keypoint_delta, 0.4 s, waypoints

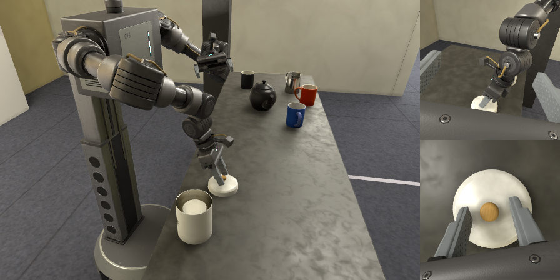R 42 606 777, 39 91 -11, -27 0 -96, 45. L 16 317 1017, 10 7 -99, -98 17 -9, 110. Camera 651, 0 51 86, 100 0 0

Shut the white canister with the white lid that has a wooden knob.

R501500500488500465508500536 L500500500
